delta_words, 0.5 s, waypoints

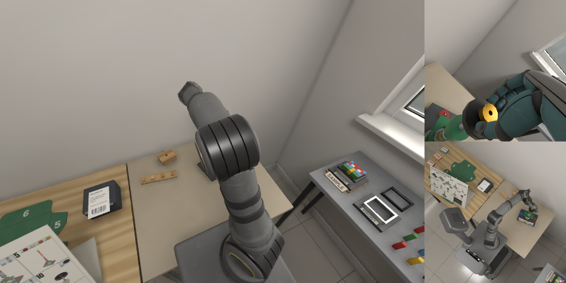R 28 483 531, 2 100 4, 91 -3 42, 32, tips 13 17 105, 17 62 105, 3 63 105. Base. Camera 749, 0 74 67, 100 0 0

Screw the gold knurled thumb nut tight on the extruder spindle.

R left 2 down 1 near 2 ccw 58 close 1t499500500i501500500m501500500 B500500500
